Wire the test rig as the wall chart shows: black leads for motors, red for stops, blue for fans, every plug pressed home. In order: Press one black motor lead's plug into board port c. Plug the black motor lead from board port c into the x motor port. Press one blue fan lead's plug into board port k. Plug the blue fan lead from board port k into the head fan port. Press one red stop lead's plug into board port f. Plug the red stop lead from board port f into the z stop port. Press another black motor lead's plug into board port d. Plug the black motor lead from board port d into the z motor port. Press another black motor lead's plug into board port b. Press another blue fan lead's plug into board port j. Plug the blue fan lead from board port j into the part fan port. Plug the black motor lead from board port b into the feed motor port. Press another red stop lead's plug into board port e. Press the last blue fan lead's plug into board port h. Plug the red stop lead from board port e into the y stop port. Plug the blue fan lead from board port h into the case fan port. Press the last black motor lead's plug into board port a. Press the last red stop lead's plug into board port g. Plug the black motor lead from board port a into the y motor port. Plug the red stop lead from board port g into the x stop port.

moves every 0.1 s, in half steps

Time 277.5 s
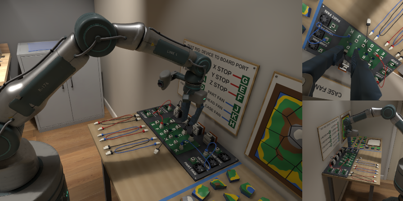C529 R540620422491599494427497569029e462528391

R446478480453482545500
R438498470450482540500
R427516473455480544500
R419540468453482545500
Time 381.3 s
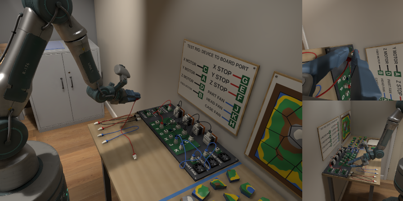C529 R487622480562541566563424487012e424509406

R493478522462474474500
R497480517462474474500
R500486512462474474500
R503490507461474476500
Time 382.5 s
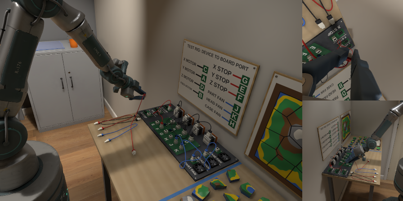C529 R494621478551568553505436577012e421504398

R525512466460468486500
R526514464461468488500
R526516464463468492500
R528518463465468492500
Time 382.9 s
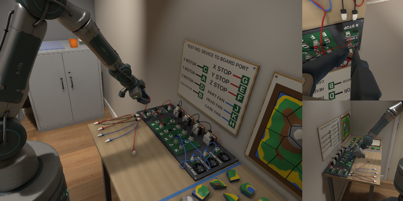C529 R500625472545577545480460589012e424505396

R527518461465468495500
R528520456464466496500
R529522457465462498500
R527526458467460499500
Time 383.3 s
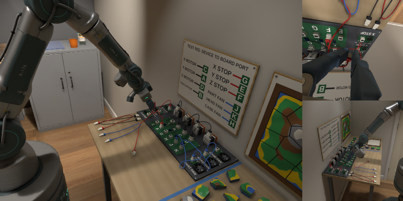C529 R506630464537586535456483588012e429507396

R522528462469460502500
R516530469473464502500
R512528476477468502500
R506530484485478503500
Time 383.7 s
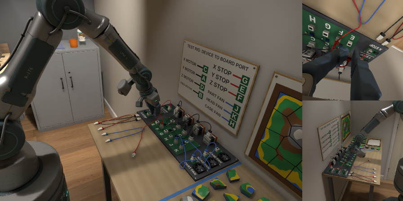C529 R509636458527592527435497576012e436511398

R504530490490490505500
R500528494
R500516497
R499508499
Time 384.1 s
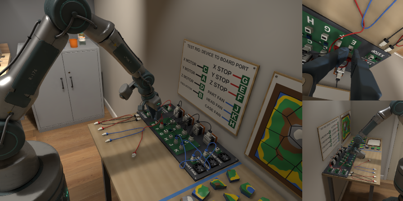C529 R510642457525594525434498575012e440514400

R499504499
hold
R497500497
hold
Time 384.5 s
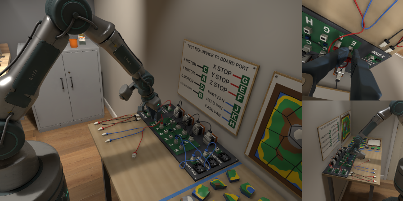C529 R510643457525594525434498575012e440514400

hold
hold
hold
hold
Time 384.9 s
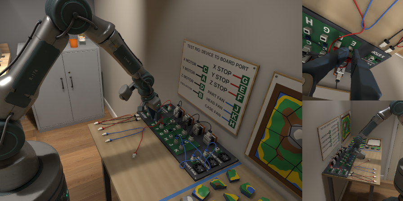C529 R510643457525594525434498575012e440514400

hold
hold
hold
hold
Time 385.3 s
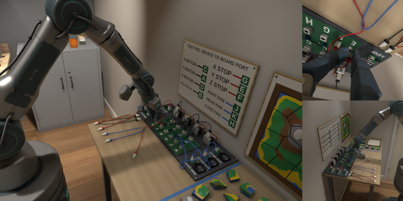C529 R510643457525594525434498575012e440514400

hold
hold
hold
hold
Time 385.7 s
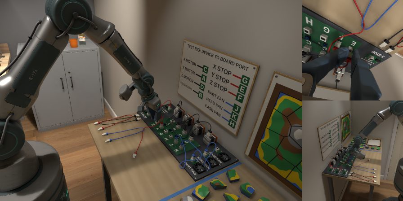C529 R510643457525594525434498575012e440514400

hold
hold
hold
hold
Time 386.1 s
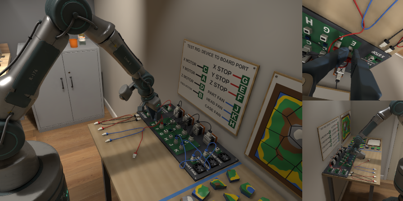C529 R510643457525594525434498575012e440514400

R500500497
R500502494
R498506496
R497506497
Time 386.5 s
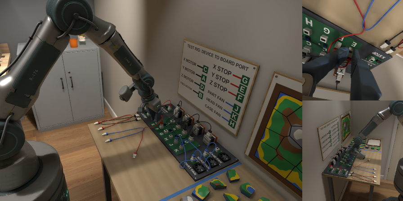C529 R510644457525594525434498575012e441515400

R499506499
R499504499
R497504497
R497504497
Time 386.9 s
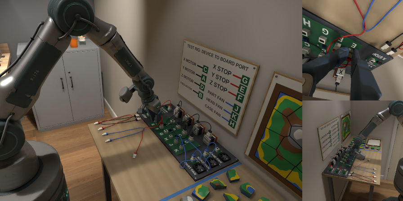C529 R510645457525594525434498575012e441516401

R497504497
R497506497
hold
hold
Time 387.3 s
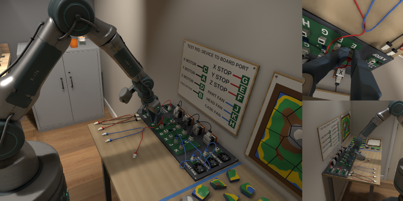C529 R510646457525593525434498575012e442516401

R497510497499500504500
R497516497
R497524497497500503500
R498528496496500504500
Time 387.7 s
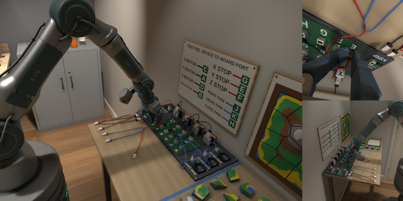C529 R510647457525594525434498575012e443517402

R500526497
R498524496
hold
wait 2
R499510499
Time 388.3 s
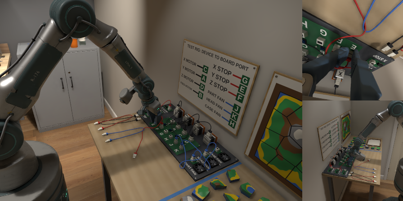C529 R510647457524594525434498575012e443517402

R499498499497500503500
R499494499499500501500
R499494499500500500510
R499494499501500499506
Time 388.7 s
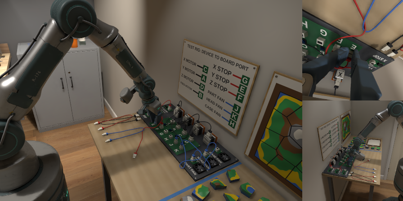C529 R510647457523594524434497575012e443517402

hold
R500494497
hold
R499494499
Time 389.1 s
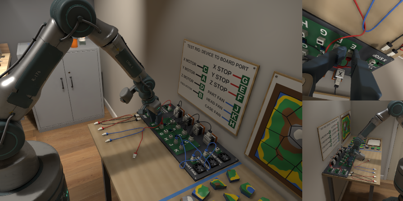C529 R510647457523594524434497575018e443517402

R496488499
R494476497
R491460494499500501500
R487438490492500511500
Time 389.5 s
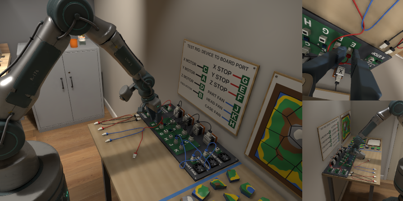C529 R509643457523594524434497575018e440515400

R481422485485500524500
R474418480478500540500
R466422474471502551511
R458440470467502556500
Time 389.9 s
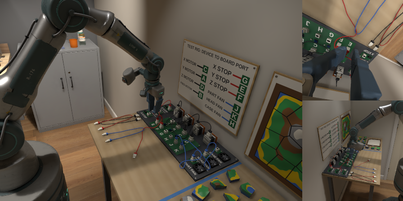C529 R505627454499600510436492576018e440513398

R449460468465500557500
R438482463466500559500
R427498458465500559500
R414516450466502559500
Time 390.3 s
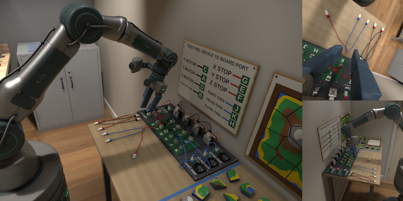C529 R493622447461591487441486579029e449523404

R404530442466502559500
R398542438468500556500
R396548437469500553500
R402550441473500547500
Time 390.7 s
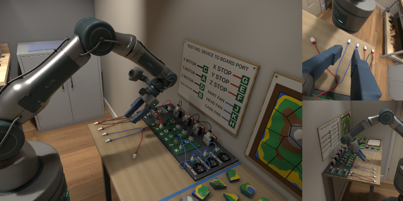C529 R474630435430565469447483583029e456533409

R414550448477502539500
R432548458483502530500
R448544467488500523500
R466536477493500513500
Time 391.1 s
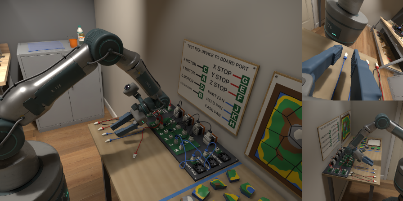C529 R459640426418543463452483586029e461542413

R480528486
R490518492500500500500
R493510495
R496504499
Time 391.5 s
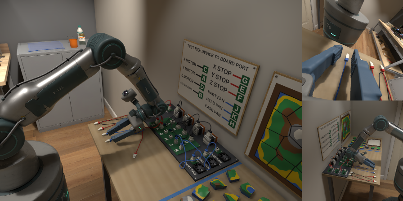C529 R457645424417540462452483586029e462545414

R496500499
hold
hold
R499498497
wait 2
R497500497501500498487
